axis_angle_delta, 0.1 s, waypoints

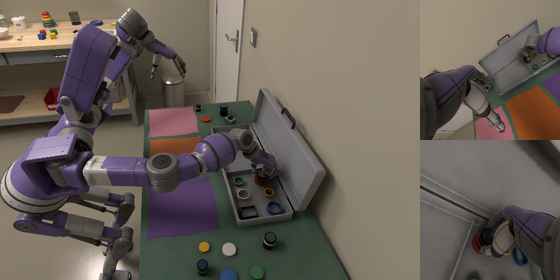R 769 -175 851, 1 0 -100, 98 -18 1, 41, tips 15 18 124, 24 74 125, 6 74 125, -10 43 56. L 440 109 1167, 0 0 -100, -100 0 0, 96, tips 15 12 123, 21 -106 124, 4 -106 125, -13 -107 122. Base. Camera 437 -832 1613, 14 76 -64, 98 -18 0

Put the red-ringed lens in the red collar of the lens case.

right rotation: 0.00 0.97 0.22 0.2; gripper: 5.0; thumb: 0.0 -0.6 0.0; index: 0.0 0.5 0.0; middle: 0.0 0.5 0.0; ring: 0.0 0.0 0.1
left position: 0.0 0.0 0.0
base: 0.0 0.0 0.0
